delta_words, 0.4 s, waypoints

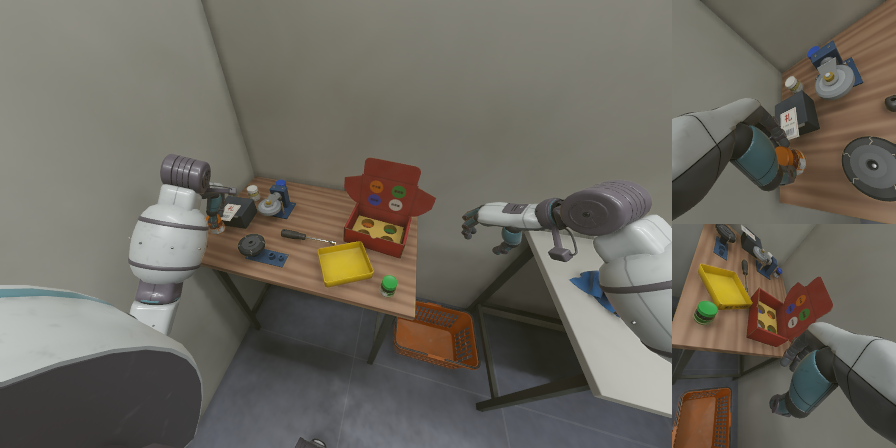R 408 475 398, 19 97 16, -64 0 76, 56, tips 22 20 153, 30 96 155, 6 97 154. L -409 531 549, -23 96 -13, 18 -8 -98, 36, tips 22 -29 153, 30 -82 154, 5 -88 155. Base. Head 22 46. Camera 681, 0 72 70, 100 0 0

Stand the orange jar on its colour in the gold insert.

R right 0 open 1t500500500i500501500m500500500 L right 74 up 18 away 1 cw 18 tipright 1 close 15t500484496i499508498m501509497 B500500500
